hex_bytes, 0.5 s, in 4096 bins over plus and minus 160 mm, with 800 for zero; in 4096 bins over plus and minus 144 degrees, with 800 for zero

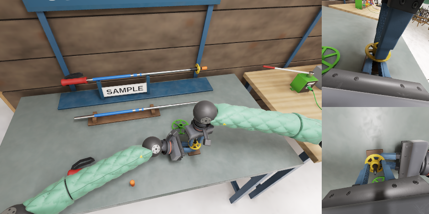R 181 711 432, 0 100 -1, -94 0 -35, 36. L 178 758 432, 92 35 21, 22 0 -98, 17. Base. Camera 783, 3 74 67, 100 -3 0

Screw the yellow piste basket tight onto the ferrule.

7FB7FB8067FF7FA7FBFE8800800800800800800FFF800800800
